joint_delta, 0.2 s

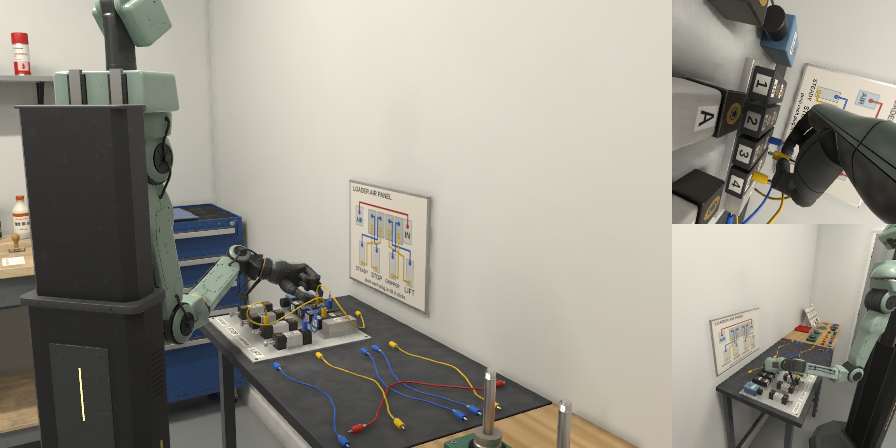R joints 6 5 104 -60 -71 -13, 544 -272 83, -27 -87 -42, 96 -30 0, 0, tips 23 41 129, 24 67 132, 8 54 75, -14 52 67. Torso joints 668. Base. Camera -1187 -768 651, 95 24 -19, 25 -97 0

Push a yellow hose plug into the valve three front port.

R496496487483510520499t501507497i501493497m500500500r500500500 B500500500
